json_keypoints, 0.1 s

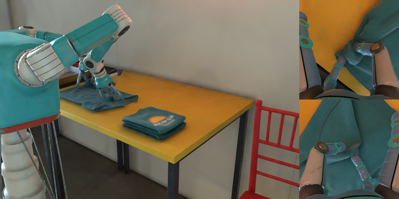R 472 -23 36, 42 5 -91, -90 -9 -42, 20, tips 0 -18 122, 86 0 116, 0 15 121, -86 0 116. L 532 249 36, 15 1 -99, 12 -99 1, 21, tips 0 19 123, 86 0 117, 0 -15 122, -86 0 116. Base. Camera -354 -1146 534, 65 67 -36, 71 -70 -1
{"right": {"points": [421.6, -28.2, 145.1, 490.3, -20.7, 44.9, 454.0, -24.5, 27.9], "thumb": [0.0, -18.4, 122.4], "index": [85.8, 0.0, 116.2], "middle": [0.0, 15.2, 121.4], "ring": [-86.4, 0.0, 115.8]}, "left": {"points": [513.9, 247.9, 154.7, 534.7, 229.1, 36.2, 529.9, 269.7, 36.0], "thumb": [0.0, 19.1, 122.6], "index": [85.7, 0.0, 116.8], "middle": [0.0, -15.1, 121.7], "ring": [-85.9, 0.0, 116.4]}, "base": [0.0, 0.0, 0.000]}

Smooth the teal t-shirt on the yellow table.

{"right": {"points": [422.4, -28.1, 146.2, 501.1, -19.5, 50.3, 441.8, -25.5, 23.4], "thumb": [0.0, -30.0, 122.6], "index": [96.7, 0.0, 108.2], "middle": [0.0, 29.2, 123.1], "ring": [-96.4, 0.0, 108.8]}, "left": {"points": [514.1, 250.1, 154.3, 535.8, 216.5, 36.0, 527.7, 285.1, 35.2], "thumb": [0.0, 31.2, 122.7], "index": [93.7, 0.0, 110.8], "middle": [0.0, -31.1, 123.7], "ring": [-95.9, 0.0, 108.4]}, "base": [0.1, 0.0, 0.000]}
